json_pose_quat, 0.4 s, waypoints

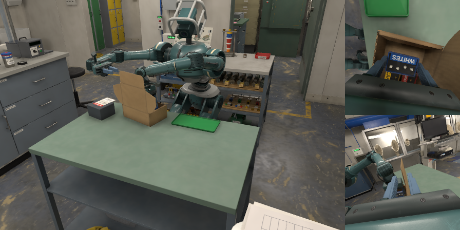R 580 -121 277, 2 100 -1, 100 -2 -4, 28. L 495 62 71, -1 24 -97, 100 0 -1, 79. Base. Camera 1467 1010 706, -69 -56 -45, -62 78 -3
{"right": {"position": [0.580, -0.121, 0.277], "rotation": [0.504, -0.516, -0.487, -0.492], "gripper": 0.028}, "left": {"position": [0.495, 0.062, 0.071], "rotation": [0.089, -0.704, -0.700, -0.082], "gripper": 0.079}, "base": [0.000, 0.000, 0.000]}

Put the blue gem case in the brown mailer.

{"right": {"rotation": [0.504, -0.515, -0.487, -0.493]}, "left": {"position": [0.495, 0.062, 0.022], "rotation": [0.088, -0.704, -0.700, -0.082], "gripper": 0.070}}
